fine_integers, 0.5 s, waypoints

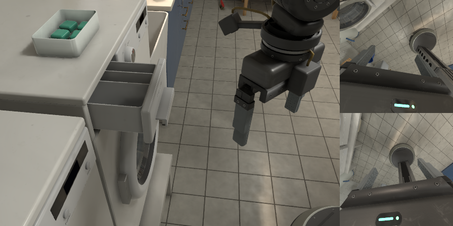R 385 35 1225, 0 0 -100, 0 -100 0, 110. L 195 636 1248, 0 0 -100, 0 -100 0, 110. Camera 2 957 1566, 61 -44 -66, -59 -80 -2
38492,3506,122505,31413,12,2,11000,19494,63578,124760,31415,-2,-3,11000

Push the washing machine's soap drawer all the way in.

38507,3537,122492,31413,12,2,11000,22616,62816,123376,31968,10,906,6741
